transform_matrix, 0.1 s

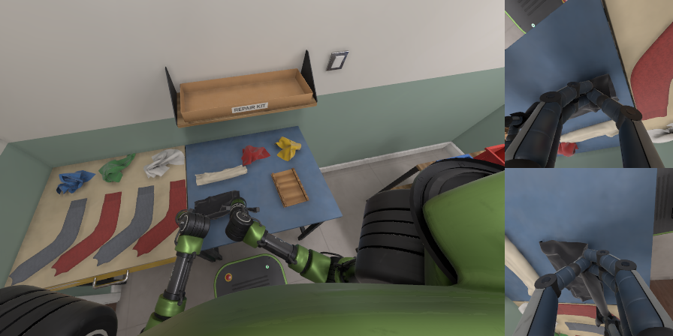R 371 -12 861, 21 5 -98, -96 19 -20, 0, tips 0 -7 145, 12 2 146, -12 4 147. L 372 163 862, 21 -10 -97, 55 83 3, 0, tips 0 6 145, 12 -3 146, -12 -4 147. Base. Camera 98 -16 1669, 51 -12 -85, -23 -97 0
right matrix: -0.179 -0.961 0.213 0.371 -0.980 0.193 0.049 -0.012 -0.088 -0.200 -0.976 0.861; gripper: 0.000; thumb: 0.000 -0.007 0.145; index: 0.012 0.002 0.146; middle: -0.012 0.004 0.147
left matrix: -0.807 0.551 0.210 0.372 0.542 0.834 -0.104 0.163 -0.233 0.030 -0.972 0.862; gripper: 0.000; thumb: 0.000 0.006 0.145; index: 0.012 -0.003 0.146; middle: -0.012 -0.004 0.147
base: 0.000 0.000 0.000

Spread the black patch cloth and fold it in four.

right matrix: -0.177 -0.962 0.207 0.349 -0.980 0.191 0.049 -0.011 -0.087 -0.194 -0.977 0.836; thumb: 0.000 0.020 0.128; index: 0.012 -0.019 0.134; middle: -0.012 -0.019 0.134
left matrix: -0.808 0.551 0.207 0.351 0.542 0.834 -0.105 0.163 -0.231 0.028 -0.973 0.836; thumb: 0.000 -0.021 0.128; index: 0.012 0.017 0.134; middle: -0.012 0.019 0.133
